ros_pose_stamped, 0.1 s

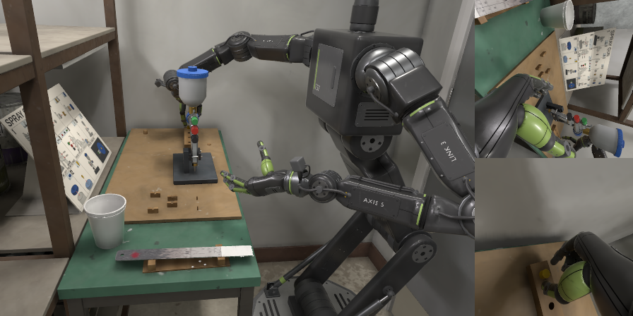R 453 -563 65, 0 1 -100, -70 -72 0, 17, tips 15 24 124, 15 69 125, 6 43 74, -10 40 66, -21 39 60. L 336 105 177, 37 -89 28, -76 -11 64, 96, tips 15 13 123, 21 -106 124, 4 -107 125, -13 -107 122, -28 -104 102. Base. Camera 488 898 534, -16 -90 -40, -99 15 4
right_pose: {position: {x: 0.4530, y: -0.5626, z: 0.0647}, orientation: {x: -0.927, y: 0.376, z: 0.002, w: 0.002}}
right_gripper: {position: 0.0170}
right_thumb: {thumb_x: 0.0150, thumb_y: 0.0243, thumb_z: 0.1240}
right_index: {index_x: 0.0154, index_y: 0.0692, index_z: 0.1251}
right_middle: {middle_x: 0.0063, middle_y: 0.0433, middle_z: 0.0742}
right_ring: {ring_x: -0.0098, ring_y: 0.0400, ring_z: 0.0660}
right_little: {little_x: -0.0215, little_y: 0.0390, little_z: 0.0597}
left_pose: {position: {x: 0.3357, y: 0.1046, z: 0.1772}, orientation: {x: 0.585, y: -0.132, z: 0.462, w: 0.654}}
left_gripper: {position: 0.0960}
left_thumb: {thumb_x: 0.0151, thumb_y: 0.0127, thumb_z: 0.1226}
left_index: {index_x: 0.0207, index_y: -0.1064, index_z: 0.1239}
left_middle: {middle_x: 0.0038, middle_y: -0.1066, middle_z: 0.1252}
left_ring: {ring_x: -0.0126, ring_y: -0.1066, ring_z: 0.1219}
left_little: {little_x: -0.0278, little_y: -0.1041, little_z: 0.1022}
base: {forward: 0.0000, left: 0.0000, turn_left: 0.000}

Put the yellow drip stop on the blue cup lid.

right_pose: {position: {x: 0.4538, y: -0.5623, z: 0.0512}, orientation: {x: -0.927, y: 0.376, z: 0.001, w: 0.003}}
right_gripper: {position: 0.0171}
right_thumb: {thumb_x: 0.0151, thumb_y: 0.0242, thumb_z: 0.1241}
right_index: {index_x: 0.0152, index_y: 0.0694, index_z: 0.1251}
right_ring: {ring_x: -0.0099, ring_y: 0.0400, ring_z: 0.0660}
right_little: {little_x: -0.0212, little_y: 0.0398, little_z: 0.0595}
left_pose: {position: {x: 0.3356, y: 0.1045, z: 0.1773}, orientation: {x: 0.584, y: -0.132, z: 0.462, w: 0.654}}
left_thumb: {thumb_x: 0.0151, thumb_y: 0.0131, thumb_z: 0.1222}
left_index: {index_x: 0.0206, index_y: -0.1074, index_z: 0.1234}
left_middle: {middle_x: 0.0038, middle_y: -0.1065, middle_z: 0.1252}
left_ring: {ring_x: -0.0125, ring_y: -0.1060, ring_z: 0.1220}
left_little: {little_x: -0.0277, little_y: -0.1045, little_z: 0.1027}
